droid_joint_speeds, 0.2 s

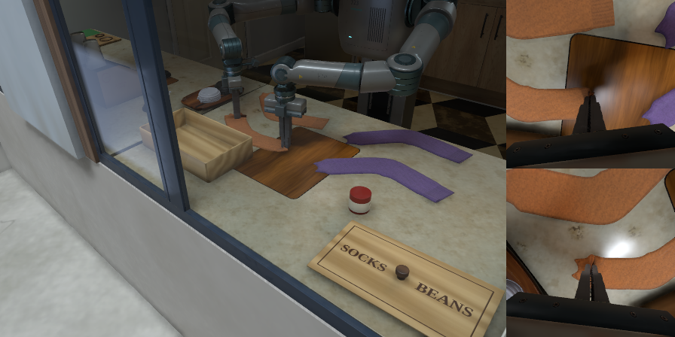R joints 85 45 -94 102 -96 83 -83, 606 -254 15, 0 0 -100, 64 77 0, 3. L joints 79 16 -83 81 79 -92 81, 658 33 14, 0 0 -100, -28 96 0, 2. Torso joints 594. Base. Camera 1573 797 726, -58 -59 -56, -68 73 -6

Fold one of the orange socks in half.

[0.12, 0.06, 0.06, 0.15, 0.10, 0.13, 0.07, 1.00, 0.09, 0.05, 0.07, 0.19, 0.08, -0.13, 0.12, 0.99, 0.001, 0.000, 0.000, 0.00]
